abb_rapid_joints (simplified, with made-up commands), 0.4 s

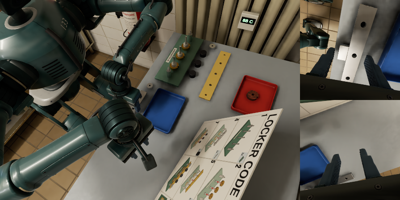R joints 104 37 -93 93 -79 95 -110, 487 -166 126, 0 1 -100, -25 -97 -1, 38. L joints 95 13 -97 109 93 -83 3, 345 -17 25, -1 0 -100, 100 -4 -1, 59. Torso joints 268. Base. Camera 650 -254 655, -33 39 -86, 89 44 -14
T_ROB_R: MoveAbsJ [103.8,37.5,-92.8,92.6,-78.7,94.7,-110.1], v10, fine, tool0;
T_ROB_R: g_MoveTo 38.4;
T_ROB_L: MoveAbsJ [95.0,13.2,-96.7,109.1,93.4,-83.2,3.0], v10, fine, tool0;
T_ROB_L: g_MoveTo 58.7;
Set_torso [268.2];
Set_base [0.0,0.0,0.0];

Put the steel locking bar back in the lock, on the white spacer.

T_ROB_L: MoveAbsJ [94.0,13.0,-97.7,109.0,92.0,-82.4,3.2], v30, fine, tool0;
Set_base [0.0,0.1,0.0];
